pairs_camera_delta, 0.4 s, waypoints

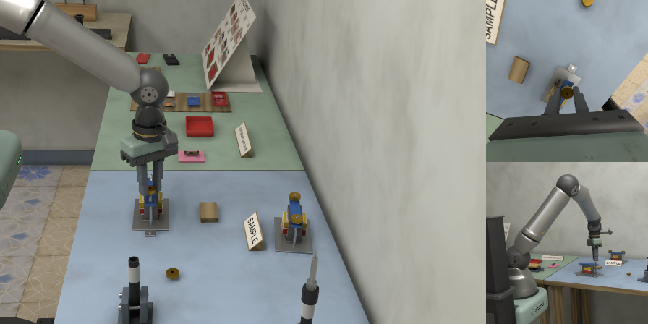R -197 53 1279, -6 89 46, -76 26 -59, 24. Base. Camera 746, 6 -89 -46

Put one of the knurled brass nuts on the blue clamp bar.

position x=+0 y=+2 z=+0 grip=-23 | base forward=+0 left=+0 turn_left=+0.0
